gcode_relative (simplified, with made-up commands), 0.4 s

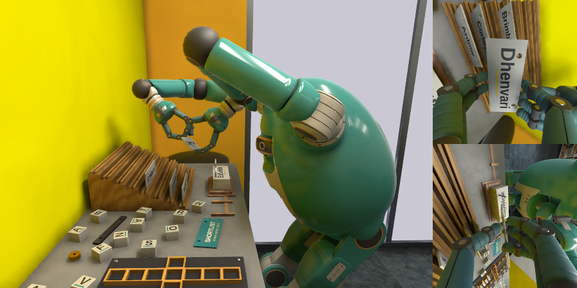R 414 -120 182, -67 29 -68, -70 3 71, 11, tips 0 -15 145, 12 13 147, -12 14 147. L 391 -69 167, 72 -5 -69, 65 -29 70, 55, tips 0 36 146, 12 -36 146, -12 -36 147. Base. Camera 367 946 414, -5 -97 -24, -100 6 -1

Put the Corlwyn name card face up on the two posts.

T1 G91 G1 X15.1 Y23.2 Z4.2 A-3.2 B-9.0 C0.7 S11.1
T2 G91 G1 X-27.9 Y1.9 Z-13.1 A-0.1 B12.2 C3.5 S52.5
T2 M100 (middle) 0.0 0.4 -1.1
